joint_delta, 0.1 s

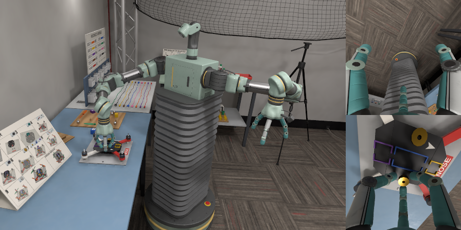R joints 73 27 -86 82 -136 101 88, 547 -147 60, -1 0 -100, -43 90 0, 32, tips 0 -24 146, 21 12 147, -20 11 146. L joints 93 110 -70 114 -138 143 -43, 204 579 304, 0 0 -100, 99 15 0, 142, tips 0 82 147, 71 -41 147, -71 -41 147. Torso joints 410. Base. Camera 1245 873 810, -71 -57 -41, -65 76 6

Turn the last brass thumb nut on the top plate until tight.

R539503431505565438120494t500505500i494497499m504498500 L500500500500500500500500 B500500500
